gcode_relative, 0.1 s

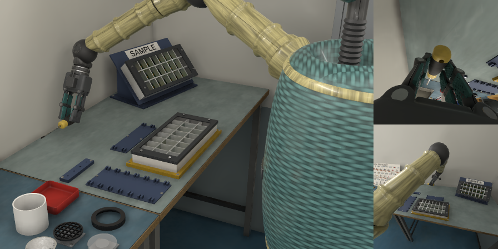R 882 -459 87, 10 50 -86, -98 20 0, 31. Base. Camera 185 1009 790, 17 -89 -42, -98 -20 2

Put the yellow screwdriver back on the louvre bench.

G91 G1 X0.3 Y-0.1 Z-0.9 A0.0 B0.0 C0.0 S0.3
